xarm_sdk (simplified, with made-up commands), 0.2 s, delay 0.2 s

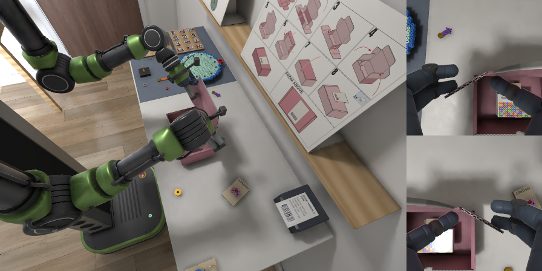R 519 -107 160, 52 2 -85, 9 -100 3, 40, tips 0 -29 129, 12 28 131, -12 29 131. L 515 113 160, 52 0 -85, -5 -100 -3, 39, tips 0 28 129, 12 -28 131, -12 -28 131. Base. Camera 346 -415 723, 20 49 -85, 95 -32 3
right.set_servo_cartesian([518.7, -106.7, 160.1, 177.7, -31.2, 6.1])
right.set_gripper_position(270)
right.move_thumb(0.0, -28.5, 129.1)
right.move_index(11.5, 28.4, 130.7)
right.move_middle(-11.5, 28.8, 130.8)
left.set_servo_cartesian([514.8, 113.1, 160.2, -177.7, -31.2, -4.1])
left.set_gripper_position(266)
left.move_thumb(0.0, 28.5, 129.2)
left.move_index(11.5, -27.7, 130.8)
left.move_middle(-11.5, -28.5, 130.9)
base.move(0.0, 0.0, 0.0)

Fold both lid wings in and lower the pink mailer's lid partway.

right.set_servo_cartesian([510.0, -98.7, 158.4, 177.6, -30.8, -10.3])
right.set_gripper_position(271)
right.move_thumb(0.0, -29.5, 129.9)
right.move_index(11.5, 27.6, 129.9)
right.move_middle(-11.5, 26.5, 129.8)
left.set_servo_cartesian([506.9, 105.0, 158.8, -177.4, -30.8, 12.2])
left.set_gripper_position(269)
left.move_thumb(0.0, 29.6, 129.2)
left.move_index(11.5, -27.5, 130.2)
left.move_middle(-11.5, -27.5, 130.3)
base.move(0.0, 0.1, 0.0)
